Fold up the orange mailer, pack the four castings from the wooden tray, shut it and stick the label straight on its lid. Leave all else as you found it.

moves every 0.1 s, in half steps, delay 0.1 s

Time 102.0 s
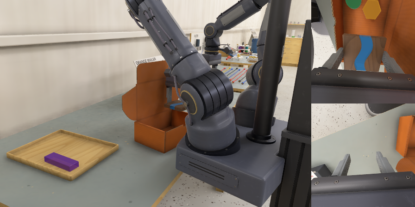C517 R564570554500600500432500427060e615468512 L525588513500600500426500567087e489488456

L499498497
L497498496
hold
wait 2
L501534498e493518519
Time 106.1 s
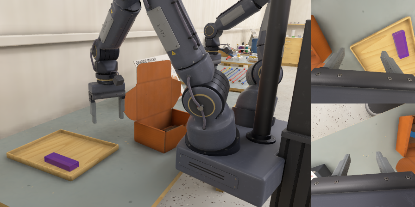C517 R564570554500600500432500427060e615468512 L454586455500600500417500444084e488478406

L379528448500450500500e446538501
L388526452500452500500e446542501
L412520462499462502500
L440514473499474502500
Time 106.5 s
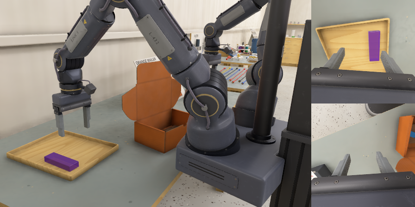C517 R564570554500600500432500427060e616468512 L429592444501600500441501419084e477485407

L469506485499486502500
hold
hold
hold
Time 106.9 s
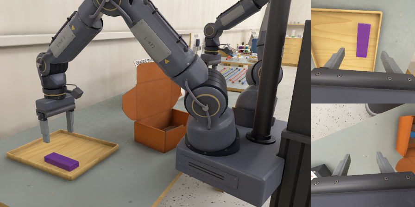C517 R564570554500600500432500427060e616468512 L423593441501600500449500414084e475487407

hold
L502498501
L504498502
L504498502
hold
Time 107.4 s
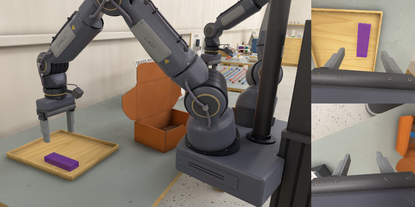C517 R564570554500600500432500427060e616468512 L424593442500600500449500414084e476487407

hold
L503530499502500501476
L501558498
L501574498
